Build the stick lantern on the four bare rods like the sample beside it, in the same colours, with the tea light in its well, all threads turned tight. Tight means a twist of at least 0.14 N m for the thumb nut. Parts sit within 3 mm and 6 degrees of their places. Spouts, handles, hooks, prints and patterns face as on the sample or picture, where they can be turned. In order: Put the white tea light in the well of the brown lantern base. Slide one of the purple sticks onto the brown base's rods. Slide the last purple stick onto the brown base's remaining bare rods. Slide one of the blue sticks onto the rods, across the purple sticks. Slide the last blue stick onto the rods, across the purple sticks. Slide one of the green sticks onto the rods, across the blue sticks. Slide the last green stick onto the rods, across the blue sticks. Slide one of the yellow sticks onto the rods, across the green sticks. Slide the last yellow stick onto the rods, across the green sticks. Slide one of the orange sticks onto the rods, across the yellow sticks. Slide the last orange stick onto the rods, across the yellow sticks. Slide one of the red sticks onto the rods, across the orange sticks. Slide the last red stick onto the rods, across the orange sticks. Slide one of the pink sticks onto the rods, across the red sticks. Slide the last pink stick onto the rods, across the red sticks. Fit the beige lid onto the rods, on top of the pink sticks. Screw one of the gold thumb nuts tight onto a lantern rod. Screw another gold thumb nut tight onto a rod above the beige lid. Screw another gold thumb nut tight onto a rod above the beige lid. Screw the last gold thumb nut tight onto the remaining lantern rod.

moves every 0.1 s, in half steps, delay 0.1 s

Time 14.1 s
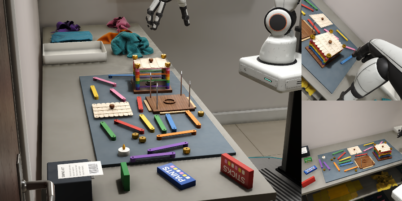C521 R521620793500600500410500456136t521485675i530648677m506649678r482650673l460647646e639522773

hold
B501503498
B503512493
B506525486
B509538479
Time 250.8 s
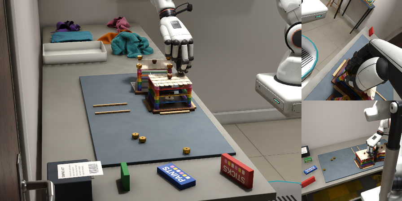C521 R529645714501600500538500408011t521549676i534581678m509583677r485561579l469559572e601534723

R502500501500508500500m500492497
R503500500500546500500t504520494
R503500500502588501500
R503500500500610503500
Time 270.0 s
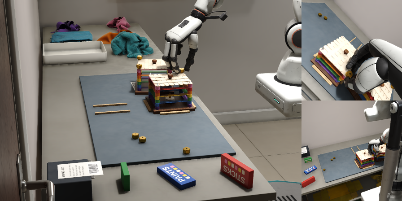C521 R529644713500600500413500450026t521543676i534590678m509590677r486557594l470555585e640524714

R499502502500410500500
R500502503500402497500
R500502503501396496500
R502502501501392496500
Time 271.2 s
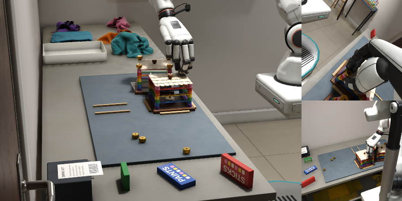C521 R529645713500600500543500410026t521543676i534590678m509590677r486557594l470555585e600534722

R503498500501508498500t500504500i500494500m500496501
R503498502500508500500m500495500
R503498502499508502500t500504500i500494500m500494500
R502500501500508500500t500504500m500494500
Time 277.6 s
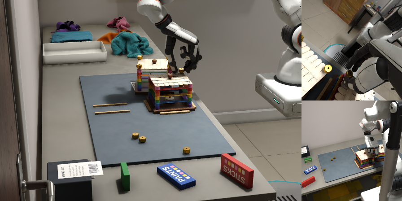C521 R529645713499600499592501539027t521543677i533591678m509592677r486558588l469557579e593538709

R503498500503386500500i500499500r500500503l501498504
R503498500502388501500r500500503l501500502
R503498500502388501500r500499502l501500501
R504498501502386501500r500499502
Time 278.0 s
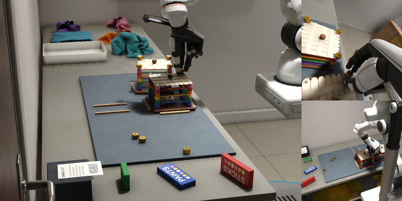C521 R529645713500600499532501595025t521543677i534590678m509590678r486558593l470556584e608531705

R504498501502388501500
R506498499500390503500
R504500501500394503500
R506500502500400503500
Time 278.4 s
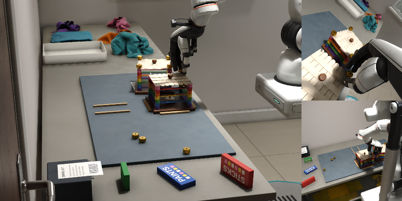C521 R529645712501600500451501587025t521543677i534590678m509590678r486557594l470556584e630524710

R504498501499416502500
R504500501499432502500
R502498501498442503500
R502498501498452503500
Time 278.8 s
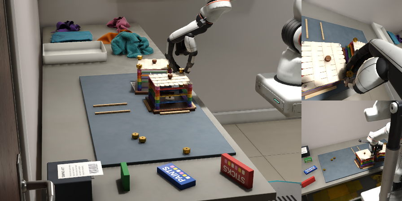C521 R529645712501600500411501545025t521543677i534590678m509590678r486557594l470556584e646524714

R500496503499460502500
R500498503499468502500
R500498503499474502500
R500498500499476502500
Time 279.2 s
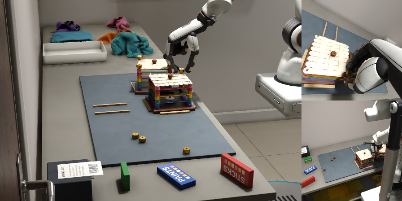C521 R530645713501600500402501517025t521543677i534590678m509590678r486557594l470556584e650524714

R500498500499478502500
R500500503497480500500
R500500503498480499500
R500498500500480500500
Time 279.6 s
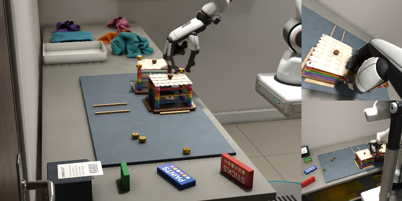C521 R530645713500600500400500501025t521543677i534590678m509590678r486557594l470556584e649524713

R500498500500480500500
R502500501500476500500
R500500500499472502500
R500500500497468500500
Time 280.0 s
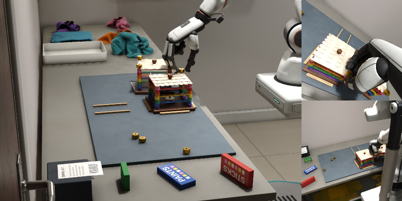C521 R529645713500600500401500484025t521543677i534590678m509590678r486557594l470556584e648524713

R500500500498462499500
R499498502500454500500
R502500501500444500500
R500500503500434500500
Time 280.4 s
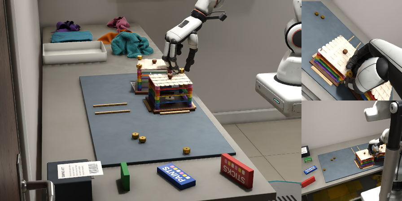C521 R529644713500600500411500455025t521543677i534590678m509590678r486557594l470556584e642523713

R499500502498424499500
R499500502498412499500
R499500502500400497500
R500502503500396497500
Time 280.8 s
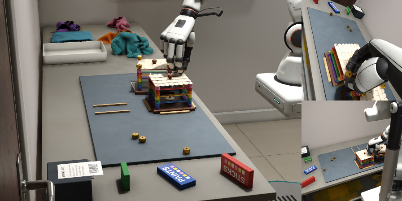C521 R529644713499600501452500412025t521543677i534590678m509590678r486557594l470556584e627525718

R502502501500390497500
R502502501501388496500
R499502502502406494500
R499502502502448494500
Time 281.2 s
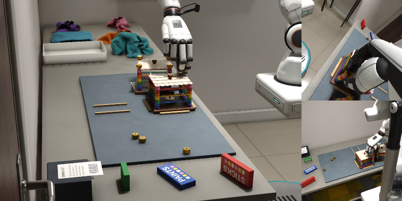C521 R529644713498600500530501405025t521543677i534590678m509590678r486557594l470556584e607531722

hold
hold
hold
hold
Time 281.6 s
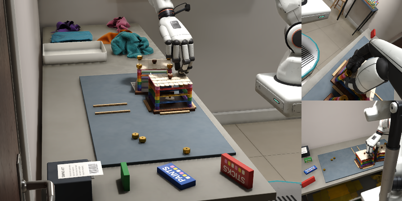C521 R529645713500600500543500410025t521543677i534590678m509590678r486557594l470556584e600534722

R504500501500504500500t500502500i500499500m500499500
R504500501500508500500t500505500i500495500m500496500
R502498501500508500500
R502498501500506500500t500505500i500495500m500496500
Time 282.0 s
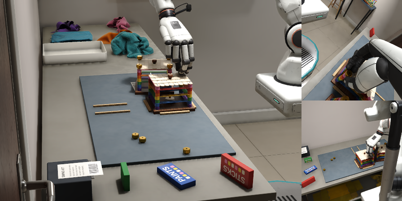C521 R529645713501600501540500408020t521546677i534587678m509588678r486557594l470556584e601534722

R502498501500506500500t500505500i500499500m500496500
R502498501500508503500t500499500m500496501
R503500500499512502500m500496500
R503500500500522500500m500495500
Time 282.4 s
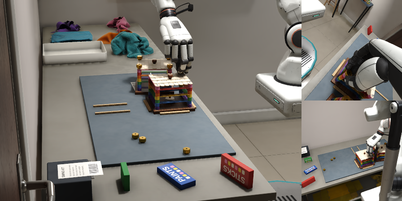C521 R529645713500600501534500406016t521547677i534586678m509583678r486557594l470556584e602533723

R502498501500558500500m500494500
R503498502502592501500t501506499i499497499m500498499r500500499
R504496501500608503500t501511497i499495498m500497497r500501496l500500497
R504498501500610503500t502517495i499493498m499495496r500500496l501500496
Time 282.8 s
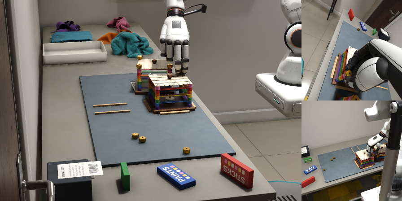C521 R529645713502600501485501401014t521547677i534584678m509580678r486557594l470556584e611529722

R504498501499604504500m499494496r500500496
R504496501499594504500m500494497r500500496l501501496
R503498500502580504500r500500496
R501498498503570502500r500501496l501501497
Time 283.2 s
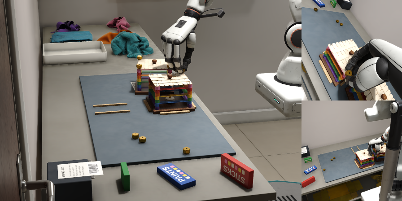C521 R529645713502600499422501437012t520549676i534584678m509580677r486557588l470556579e632524716

R501498498503560502500r500501496l500501497
R503498500503550502500
R502498497503540502500r500501496l500501497
R501498498502534501500
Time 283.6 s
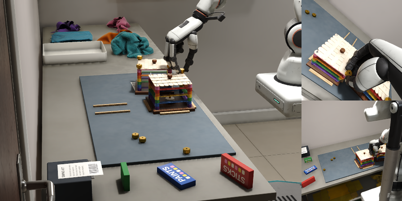C521 R529645713501600499403501475012t520549676i534584678m509580677r486558584l470558576e644524713

R501498498502528501500i498493498m499495498r499501497l500501497
R500498497502524501500
R500498497502522501500r499502498
R498498499502518501500
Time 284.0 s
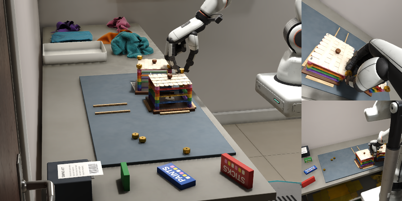C521 R530645713501600499400500496012t520549676i533584678m508580677r486558580l469559573e648524713

R498498499502510501500
hold
hold
hold
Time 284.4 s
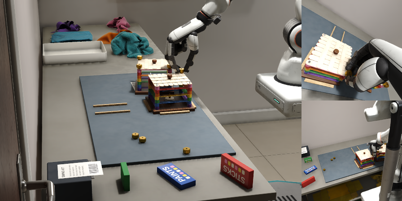C521 R529645713500600499400500503012t520549676i533584678m508580677r485560580l469559572e649524713

R501500498501508498500
R501498498500516500500
R500498497500518500500
R498498499500520500500
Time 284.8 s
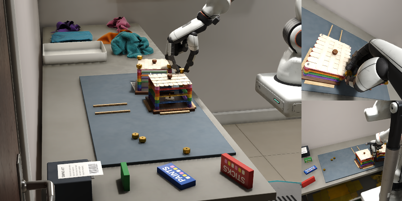C521 R530644713500600499401500510012t520549676i533584678m508580677r485560580l469559572e650524713

R498500499501524498500
R500500500501526498500t505515496i499492497m500496499r500502499
R498500499502532501500
R500498497502540501500
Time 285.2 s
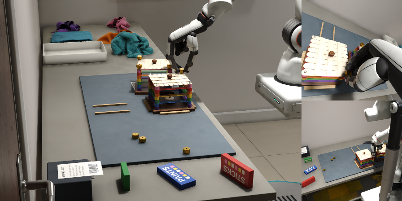C521 R530645713500600499404501529012t520549676i534584678m508580677r486561579l469559572e650524714

R500498497501554498500
R497498498501568498500
R497498498503580500500
R497498498503590500500
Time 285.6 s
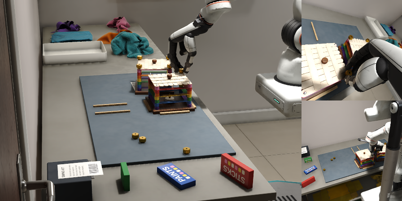C521 R530644713499600499426501567012t521549676i534584678m508580678r486561579l469559572e644524714

R497500498501598498500
R496500499501602498500
R496500499501602498500
R497500500500600497500t510512496i498492497
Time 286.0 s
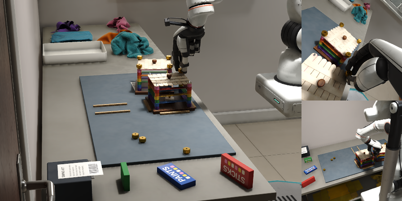C521 R529644712498600500489500599008t514552675i534583678m508579677r486561579l469559572e626525708

R497500500500566497500
R497502500501526498500
Rt509512497i498490497
hold
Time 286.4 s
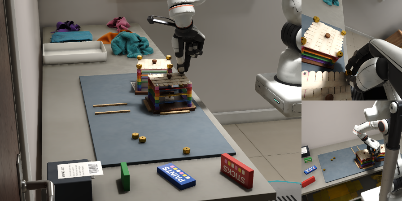C521 R530645712499600500529500596009t518551675i534585678m508579677r486561579l469559572e612529705

R496498502500504500500t510515496i497488496m500496498
R496498502500542500500t511524492i496484494m500492496r500500501l500500501
R496500502500580500500t511528490i496482493m500491495
R496502502501566498500t509529489i497480493m500492497
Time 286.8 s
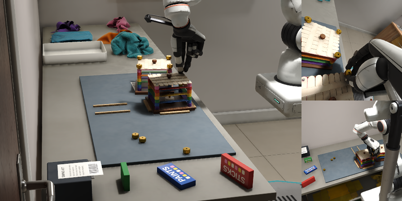C521 R529644712499600500548500588009t520551676i533585678m509576676r486561580l469559573e609530704

Rr500500499l501500500
R499500502498504499500
Ri495478492
hold
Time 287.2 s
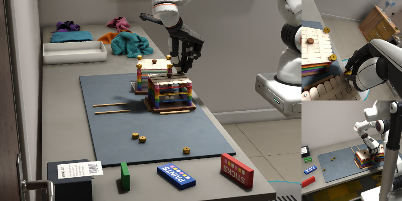C521 R529645712500600500565500576007t520553675i535586678m509575676r486561580l469559573e602533704

R498498503500516500500
R498500503499560502500
R498500503499580502500m499496497
R498498503500550500500
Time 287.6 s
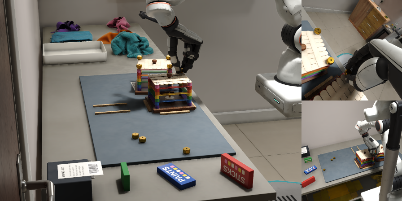C521 R529645712499600501584500555007t521552676i534586678m509575676r486561580l469559573e598535705

hold
Ri496477491m500497499
R502498501t508526490i496478491l500501499
R502498501497518500500t508521493i496480493m500500501
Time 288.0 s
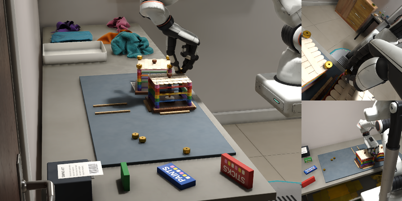C521 R529645712500600501590500543007t521552675i534586678m508575676r486561580l469559573e594537707

R500498503499560502500t508524491i496478492m500499500
R499498504500578500500t508528489i496477491m500497499
R502498504498550499500
R503498502497518500500
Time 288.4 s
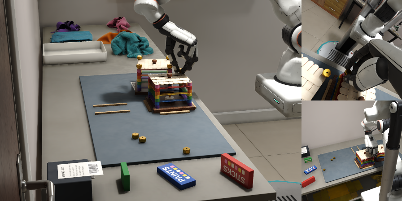C521 R529645713500600501600500505007t521552676i535585678m508575676r486561579l468560572e591539710

Rm500498499
hold
Rt508525491i495479492
R500498503500496500500t504511497i498491497m500499500
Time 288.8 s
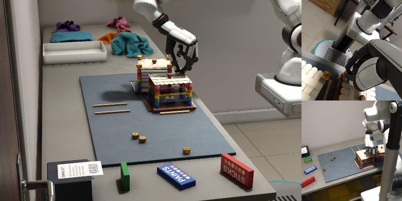C521 R529645713500600500600500502007t520552676i535585678m508575676r486561579l468560572e591539711

R502498501500492500500t500499500i501500500m500501500
R502498501500492500500t500499500i500501500
R502498501502492501500t500499500i500501500m500502500
R502498501502488501500t500499500i499502500m500503500
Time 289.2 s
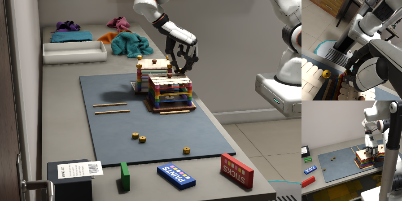C521 R529645713500600501600500507010t520550676i535587679m508575676r486561579l468560572e591539711

R503498502500482500500t500496499i500503499m500505500
R503500502500468500500t501493500i499506499m500514501r500498506l501498505
R502498501500452500500i499504500m501516502r500498505l502496506
R503498500500444500500t501497501i499500500m501515502r500497510l501498505
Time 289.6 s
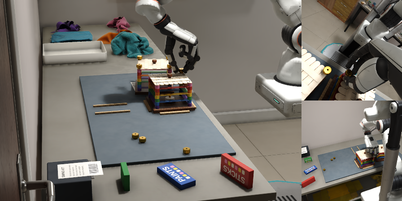C521 R529645713500600501596500526022t520545676i535592678m508585677r486560582l469559574e592539709

R503498500500442500500i499497500m501506501r500499506l501497505
R503498500500458500500m500498500r500500505l501498504
R500498500502482501500r500500503l501498504
Rm500496500r500500503
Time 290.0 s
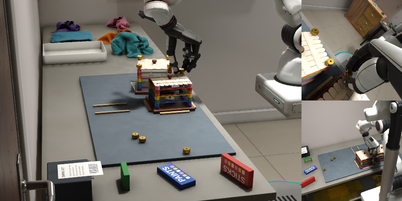C521 R529645713500600500581500558027t521543676i533590678m509593678r486558590l470555581e597536706

R502498501l500500502
Rr500499502l500501503
R502498501500504500500t500504500i500496500m500495500
R502500501500506500500m500495500
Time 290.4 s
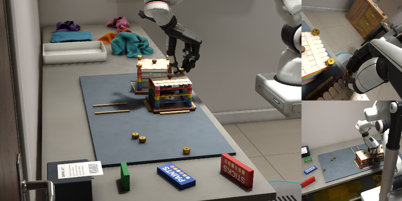C521 R529645713499600501582500558025t521543676i533590678m509590678r486557593l470555584e597536706

R502500501500508500500t500504500i500496500m500495500
R503498500500508500500t500504500i500501500m500500499
R503498500500508500500t500504500i500501500m500500499
R502500501499508502500t500504500
